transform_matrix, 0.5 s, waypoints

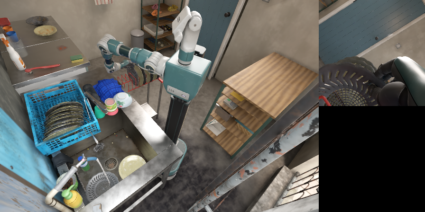R -238 -564 321, -51 39 -76, -83 -2 55, 0, tips 17 62 118, 20 73 125, 5 71 124, -13 67 121, -27 77 110. Base. Camera 771 194 1251, -61 -26 -75, -48 87 9
matrix: -0.204 -0.833 -0.514 -0.238 -0.919 -0.018 0.394 -0.564 -0.337 0.553 -0.762 0.321; gripper: 0.000; thumb: 0.017 0.062 0.118; index: 0.020 0.073 0.125; middle: 0.005 0.071 0.124; ring: -0.013 0.067 0.121; little: -0.027 0.077 0.110
base: 0.000 0.000 0.000

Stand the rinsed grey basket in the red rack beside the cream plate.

matrix: -0.204 -0.833 -0.515 -0.238 -0.920 -0.016 0.391 -0.563 -0.334 0.553 -0.763 0.300; thumb: 0.017 0.076 0.109; index: 0.020 0.057 0.121; middle: 0.005 0.063 0.122; ring: -0.013 0.065 0.120
base: 0.000 0.000 0.001
